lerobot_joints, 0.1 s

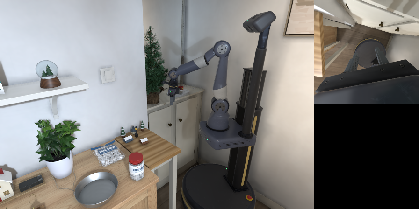R joints 25 9 105 -7 63 6, 353 -164 161, 1 -13 -99, -47 -88 11, 50. Torso joints 447. Base. Camera 667 1070 648, -15 -92 -37, -99 17 -2
{"j1.pos": 25.0, "j2.pos": 8.9, "j3.pos": 105.1, "j4.pos": -7.3, "j5.pos": 62.8, "j6.pos": 6.1, "grip.pos": 46, "t1.pos": 447.1, "forward.pos": 0.0, "left.pos": 0.0, "turn_left.pos": 0.0}

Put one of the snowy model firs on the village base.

{"j1.pos": 17.9, "j2.pos": 13.2, "j3.pos": 100.7, "j4.pos": -7.8, "j5.pos": 62.0, "j6.pos": 21.7, "grip.pos": 46, "t1.pos": 447.1, "forward.pos": 0.0, "left.pos": -0.3, "turn_left.pos": 0.0}
